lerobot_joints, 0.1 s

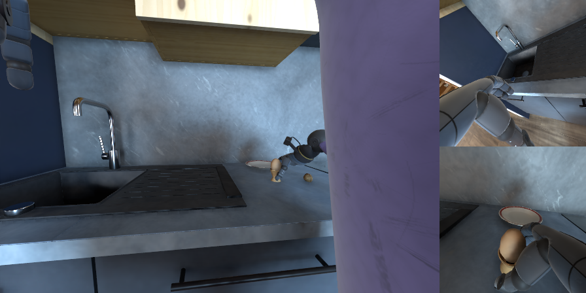R joints -15 46 50 104 47 -66 52, 395 -659 27, 48 23 -85, 45 -89 1, 60, tips 17 2 106, 26 78 107, 7 78 107. L joints 108 -1 -68 104 68 -116 94, 409 -60 249, -1 0 -100, -100 0 1, 83, tips 17 11 104, 26 -92 107, 7 -92 107. Torso joints 309. Head -52 6. Camera 217 -74 194, 62 -78 -10, -78 -62 0
{"right_j1.pos": -14.7, "right_j2.pos": 45.6, "right_j3.pos": 49.8, "right_j4.pos": 103.8, "right_j5.pos": 46.6, "right_j6.pos": -66.3, "right_j7.pos": 51.6, "right_grip.pos": 73, "right_thumb_x.pos": 16.7, "right_thumb_y.pos": 2.3, "right_thumb_z.pos": 105.5, "right_index_x.pos": 26.3, "right_index_y.pos": 78.0, "right_index_z.pos": 106.8, "right_middle_x.pos": 7.2, "right_middle_y.pos": 78.0, "right_middle_z.pos": 106.8, "left_j1.pos": 108.4, "left_j2.pos": -0.6, "left_j3.pos": -68.4, "left_j4.pos": 103.8, "left_j5.pos": 67.9, "left_j6.pos": -115.6, "left_j7.pos": 94.4, "left_grip.pos": 100, "left_thumb_x.pos": 16.8, "left_thumb_y.pos": 10.8, "left_thumb_z.pos": 104.2, "left_index_x.pos": 26.3, "left_index_y.pos": -91.8, "left_index_z.pos": 106.5, "left_middle_x.pos": 7.2, "left_middle_y.pos": -91.8, "left_middle_z.pos": 106.5, "t1.pos": 309.5, "pan.pos": -51.6, "tilt.pos": 5.6}

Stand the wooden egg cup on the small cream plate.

{"right_j1.pos": -14.6, "right_j2.pos": 45.6, "right_j3.pos": 49.6, "right_j4.pos": 103.7, "right_j5.pos": 46.6, "right_j6.pos": -66.2, "right_j7.pos": 51.6, "right_grip.pos": 61, "right_thumb_x.pos": 16.7, "right_thumb_y.pos": 7.2, "right_thumb_z.pos": 105.5, "right_index_x.pos": 26.3, "right_index_y.pos": 73.1, "right_index_z.pos": 106.8, "right_middle_x.pos": 7.2, "right_middle_y.pos": 73.1, "right_middle_z.pos": 106.8, "left_j1.pos": 108.4, "left_j2.pos": -0.6, "left_j3.pos": -68.4, "left_j4.pos": 103.8, "left_j5.pos": 67.9, "left_j6.pos": -115.6, "left_j7.pos": 94.4, "left_grip.pos": 100, "left_thumb_x.pos": 16.8, "left_thumb_y.pos": 10.8, "left_thumb_z.pos": 104.2, "left_index_x.pos": 26.3, "left_index_y.pos": -91.8, "left_index_z.pos": 106.5, "left_middle_x.pos": 7.2, "left_middle_y.pos": -91.8, "left_middle_z.pos": 106.5, "t1.pos": 309.5, "pan.pos": -51.7, "tilt.pos": 5.6}
